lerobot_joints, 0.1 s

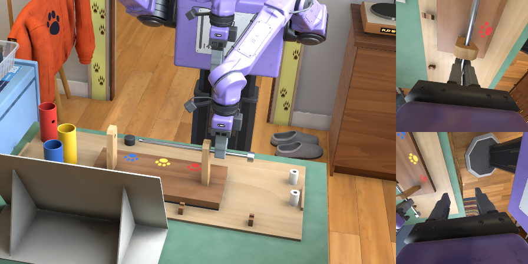R joints 129 27 85 120 -21 -102 33, 307 -16 261, 0 0 -100, -100 3 0, 60. L joints 132 -13 21 71 11 -72 136, 569 31 136, 0 1 -100, -100 4 0, 10. Torso joints 767. Base. Camera 1998 94 1066, -85 -7 -52, -13 99 7
{"right_j1.pos": 129.3, "right_j2.pos": 26.8, "right_j3.pos": 84.9, "right_j4.pos": 119.8, "right_j5.pos": -21.1, "right_j6.pos": -102.2, "right_j7.pos": 33.1, "right_grip.pos": 64, "left_j1.pos": 132.5, "left_j2.pos": -13.4, "left_j3.pos": 21.2, "left_j4.pos": 70.6, "left_j5.pos": 11.4, "left_j6.pos": -71.9, "left_j7.pos": 135.7, "left_grip.pos": 11, "t1.pos": 767.5, "forward.pos": 0.0, "left.pos": 0.0, "turn_left.pos": 0.0}

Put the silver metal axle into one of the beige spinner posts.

{"right_j1.pos": 129.3, "right_j2.pos": 26.7, "right_j3.pos": 84.9, "right_j4.pos": 119.7, "right_j5.pos": -21.0, "right_j6.pos": -102.2, "right_j7.pos": 33.1, "right_grip.pos": 64, "left_j1.pos": 132.5, "left_j2.pos": -13.4, "left_j3.pos": 21.1, "left_j4.pos": 70.6, "left_j5.pos": 11.4, "left_j6.pos": -71.9, "left_j7.pos": 135.7, "left_grip.pos": 34, "t1.pos": 767.5, "forward.pos": 0.1, "left.pos": 0.0, "turn_left.pos": 0.0}
